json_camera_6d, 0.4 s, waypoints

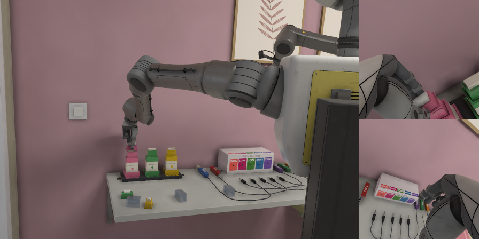R 387 -104 1336, -5 98 17, 13 -16 98, 104, tips 9 -10 133, 25 112 135, 7 113 135, -11 113 131. L -233 127 1542, -4 98 20, 33 20 -92, 18, tips 15 -31 134, 22 -65 136, 6 -65 135, -11 -47 60. Camera 563, 5 -98 -17
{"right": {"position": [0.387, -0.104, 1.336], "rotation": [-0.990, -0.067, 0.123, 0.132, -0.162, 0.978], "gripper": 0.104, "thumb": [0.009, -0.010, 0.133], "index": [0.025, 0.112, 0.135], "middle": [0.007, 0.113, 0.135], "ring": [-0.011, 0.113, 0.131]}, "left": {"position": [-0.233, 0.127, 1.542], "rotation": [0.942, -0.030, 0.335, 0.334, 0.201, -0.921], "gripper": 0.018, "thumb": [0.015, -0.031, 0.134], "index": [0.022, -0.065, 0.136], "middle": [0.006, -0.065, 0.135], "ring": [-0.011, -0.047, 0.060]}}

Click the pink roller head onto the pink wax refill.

{"right": {"position": [0.386, -0.103, 1.337], "rotation": [-0.990, -0.066, 0.123, 0.132, -0.161, 0.978], "gripper": 0.104, "thumb": [0.009, -0.010, 0.133], "index": [0.025, 0.112, 0.135], "middle": [0.007, 0.113, 0.135], "ring": [-0.011, 0.113, 0.131]}, "left": {"position": [-0.234, 0.153, 1.544], "rotation": [0.942, -0.028, 0.335, 0.334, 0.192, -0.923], "gripper": 0.003, "thumb": [0.020, -0.070, 0.117], "index": [0.022, -0.043, 0.127], "middle": [0.006, -0.049, 0.127], "ring": [-0.011, -0.046, 0.061]}}
